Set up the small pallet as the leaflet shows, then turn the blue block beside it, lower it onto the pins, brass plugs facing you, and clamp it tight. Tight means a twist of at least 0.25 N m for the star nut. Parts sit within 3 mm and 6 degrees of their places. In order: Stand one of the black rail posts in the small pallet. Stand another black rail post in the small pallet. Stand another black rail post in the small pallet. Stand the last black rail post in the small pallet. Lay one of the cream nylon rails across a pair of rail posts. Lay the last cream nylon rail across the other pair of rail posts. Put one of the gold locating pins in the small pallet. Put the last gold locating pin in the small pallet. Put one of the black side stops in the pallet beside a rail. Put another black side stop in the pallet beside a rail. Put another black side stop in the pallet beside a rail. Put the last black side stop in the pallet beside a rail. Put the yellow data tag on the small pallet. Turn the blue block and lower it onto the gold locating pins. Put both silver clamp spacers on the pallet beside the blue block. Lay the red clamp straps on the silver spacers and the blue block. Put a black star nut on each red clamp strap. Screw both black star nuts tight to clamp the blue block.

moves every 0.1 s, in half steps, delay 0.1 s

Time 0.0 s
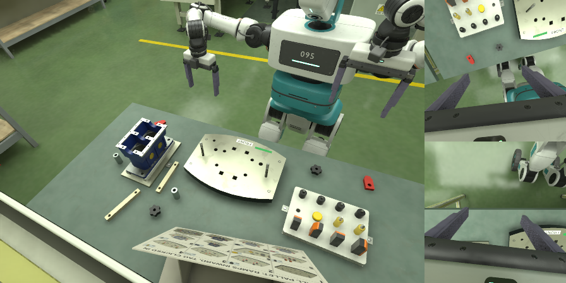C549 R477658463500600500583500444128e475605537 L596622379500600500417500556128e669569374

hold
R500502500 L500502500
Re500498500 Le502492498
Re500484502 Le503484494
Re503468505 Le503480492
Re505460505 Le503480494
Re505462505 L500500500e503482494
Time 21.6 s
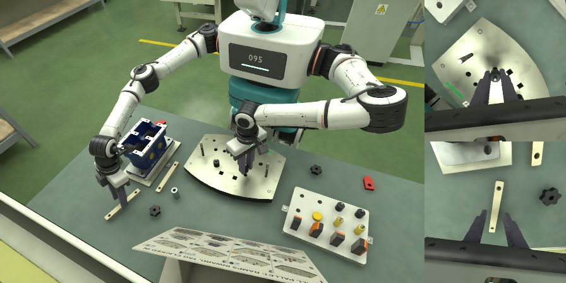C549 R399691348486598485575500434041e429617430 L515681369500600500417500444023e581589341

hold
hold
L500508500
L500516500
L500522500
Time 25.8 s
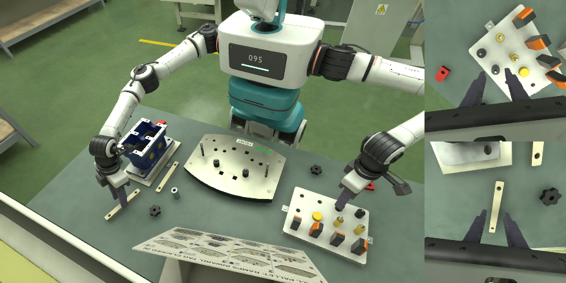C549 R399691348486598485575500434041e429617430 L591681334500600500417500444047e655608372

L498538500
L500548500
L500542500
L500530500500500500460
L500514500500500500460
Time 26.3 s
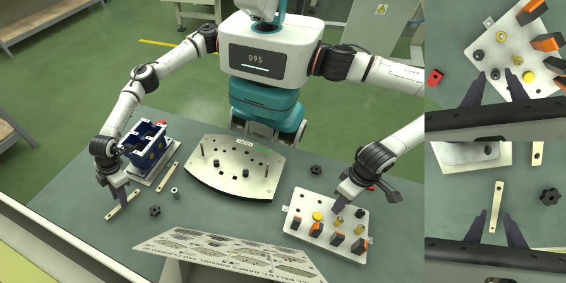C549 R399691348486598485575500434041e429617430 L591691334500600500417500444047e654608370

L500504500500500500460
hold
hold
L500500500500500500474
L500496500
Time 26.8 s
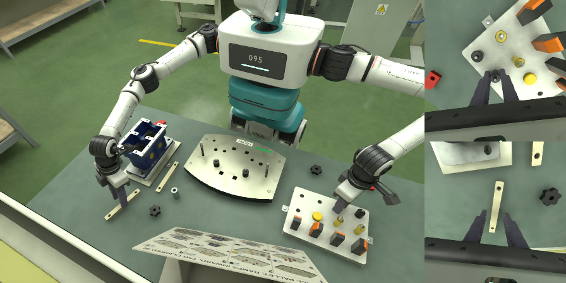C549 R399691348486598485575500434041e429617430 L591693334500600500417500444023e654608370

L500482500
L500462500
L498436500
L500414500
L498394502500500500500
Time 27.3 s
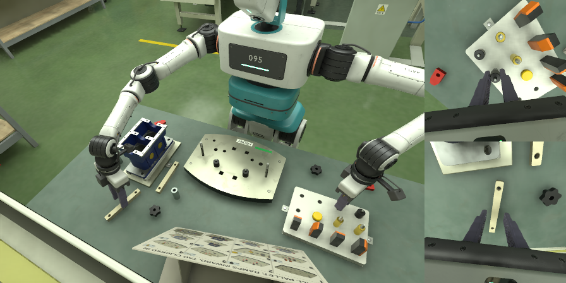C549 R399691348486598485575500434041e429617430 L590685334500600500417500444023e655608371

L489388508
L453414532
L415448555e458458452
L397476568e442446439
L395488572e430446438
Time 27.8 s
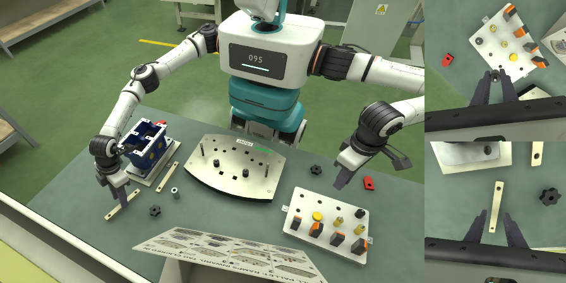C549 R399691348486598485575500434041e429617430 L583662339500600500417500444023e651602366

L392498576e416444438
L390500575e402444440
L391500573e387446445
L393500574e375450454
L391498573e365454467
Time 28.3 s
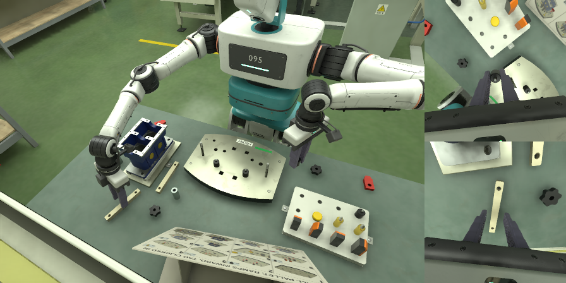C549 R399691348486598485575500434041e429617430 L552660361501600499417501444023e625586349

L390500575
L388500575
L390500575
L390502575e364482519
L388504575e368486532
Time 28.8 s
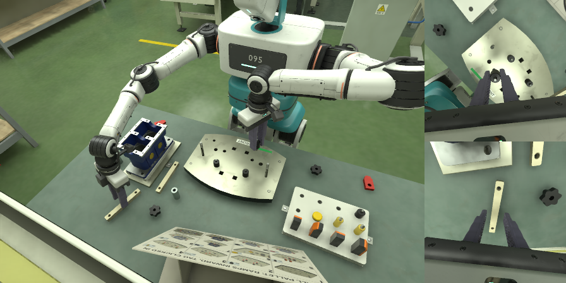C549 R399691348486598485575500434041e429617430 L523659381501600499417501444023e586577345

L391512573
L399526569
L435566543
L474600514
L494592501
